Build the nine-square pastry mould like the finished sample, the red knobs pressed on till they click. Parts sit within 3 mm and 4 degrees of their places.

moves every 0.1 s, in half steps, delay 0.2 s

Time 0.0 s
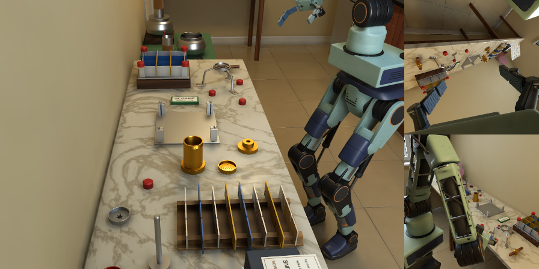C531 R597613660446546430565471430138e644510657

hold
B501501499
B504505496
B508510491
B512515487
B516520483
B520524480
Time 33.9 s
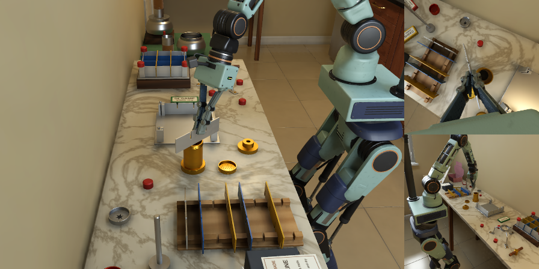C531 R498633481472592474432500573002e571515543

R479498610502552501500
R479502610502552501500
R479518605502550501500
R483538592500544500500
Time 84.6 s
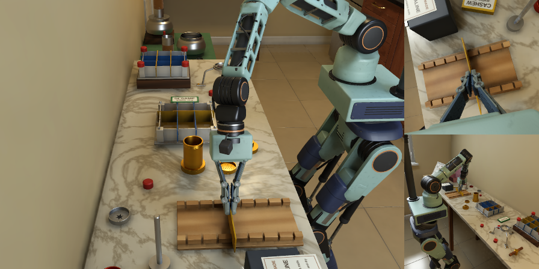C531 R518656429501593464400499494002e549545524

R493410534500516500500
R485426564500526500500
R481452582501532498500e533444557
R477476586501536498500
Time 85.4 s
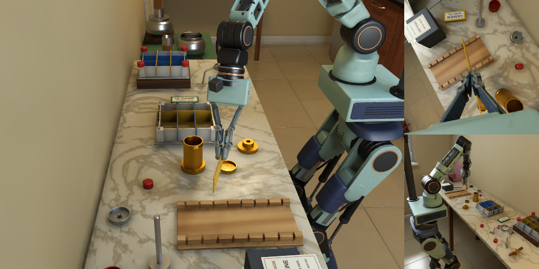C531 R511632453489593465404499529002e563522541

R475500590500538500500
R475500590500538500500
R477500591501538498500
R478500589503536499500
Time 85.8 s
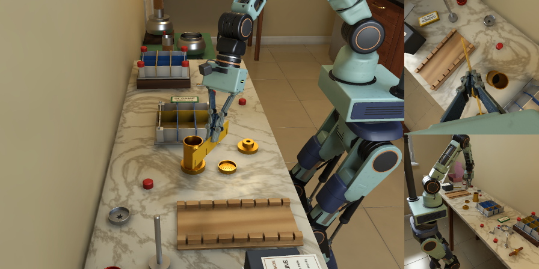C531 R507632470480593468414500552002e569517546

R477500591502538501500
R477498591500538500500
R476498588500538500500
R475500590502538501500
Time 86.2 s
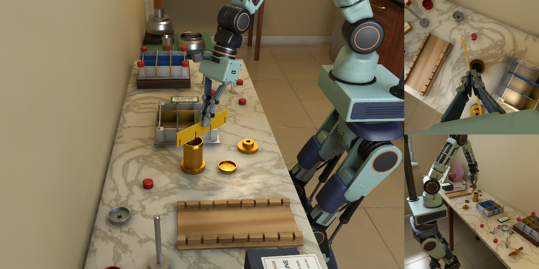C531 R501632492472593476435500576002e577511550

R478500589502538501500
R478500589500538500500
R477498591500538500500
R477502591502538501500
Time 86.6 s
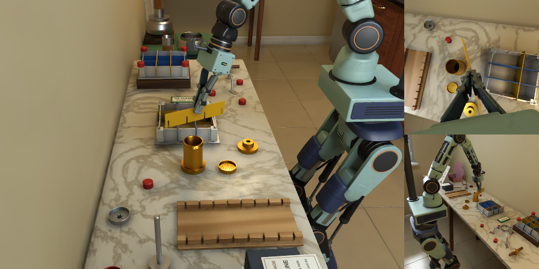C531 R496633509467593484456500590002e579510550

R478518589502538501500
R480536577500532500500
R485552555500522500500
R492552527502512501500
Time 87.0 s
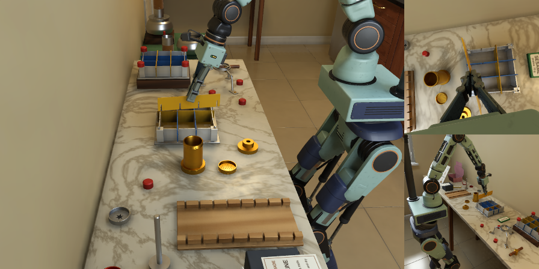C531 R491635531463593494486500599002e578510551

R498540510
R501522503
hold
hold
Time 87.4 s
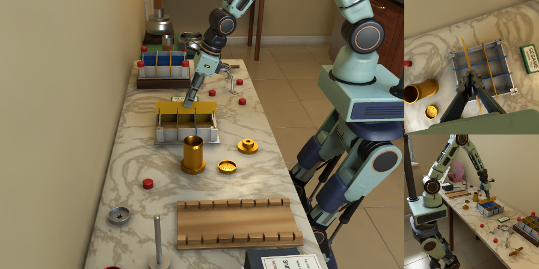C531 R489645537463593498494500600002e573514549

hold
hold
hold
R498512499
R499526497498500499500
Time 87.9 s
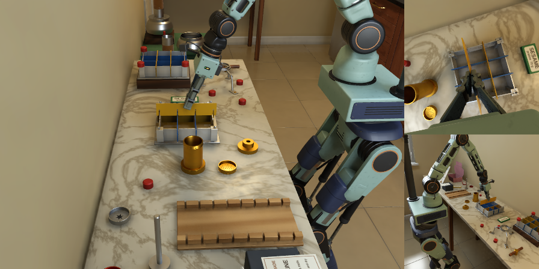C531 R489645537463593498494500600002e573514549

R498534499
R500534500
R500532500
R500526500
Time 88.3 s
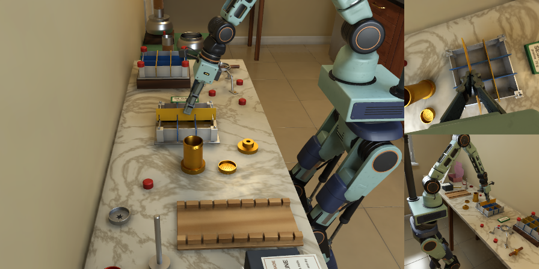C531 R489652537464593497494501600002e568517549

R500524500
R500526500
R498526499
R500520500
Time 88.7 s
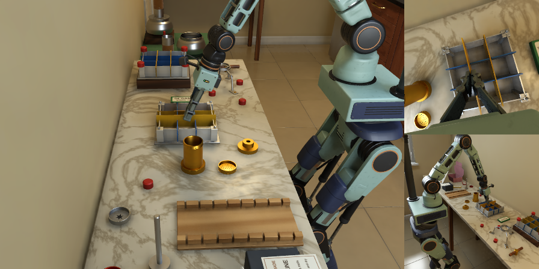C531 R489658537463593497494501600002e565520547

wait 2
R500502500
hold
R500502500500500500516
hold
